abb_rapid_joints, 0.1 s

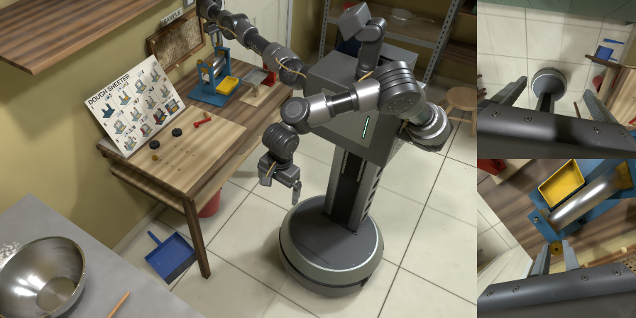R joints 44 107 -123 18 -67 77 112, -115 -879 209, 0 0 -100, 99 -14 0, 24. L joints 142 -9 -136 83 -38 57 -172, 528 7 328, 0 0 -100, 0 -100 0, 110. Torso joints 689. Base. Camera 1096 407 1213, -49 -48 -73, -66 75 -5
T_ROB_R: MoveAbsJ [44.1,107.3,-122.8,17.8,-67.1,76.9,111.8], vmax, fine, tool0;
T_ROB_R: g_MoveTo 24.1;
T_ROB_L: MoveAbsJ [142.2,-8.8,-135.9,83.5,-38.1,56.7,-172.3], vmax, fine, tool0;
T_ROB_L: g_MoveTo 110.0;
Set_torso [689.3];
Set_base [0.0,0.0,0.0];

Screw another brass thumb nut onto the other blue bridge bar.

T_ROB_R: MoveAbsJ [42.7,109.1,-119.1,21.4,-65.2,73.9,91.1], vmax, fine, tool0;
T_ROB_R: g_MoveTo 39.1;
T_ROB_L: MoveAbsJ [142.3,-8.8,-135.9,83.6,-38.1,56.6,-172.2], vmax, fine, tool0;
